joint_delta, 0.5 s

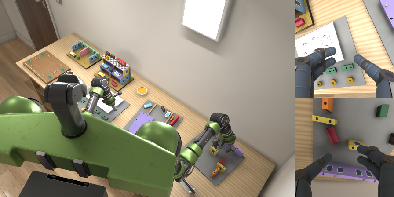R joints 31 20 81 -39 -93 -104, 491 -551 968, 0 0 -100, 37 93 0, 47, tips 0 -33 145, 12 31 147, -12 31 147. L joints -3 24 80 25 -110 41, 653 149 992, 43 -2 -90, -73 -60 -33, 34, tips 0 26 145, 12 -25 146, -12 -25 147. Torso joints 759. Base. Camera -282 -268 2233, 63 13 -76, 21 -98 1

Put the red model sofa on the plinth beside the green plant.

R540459528530600393501t500500500i500500500m500500500 L499499502500499501499t500500500i500500500m500500500 B500500500
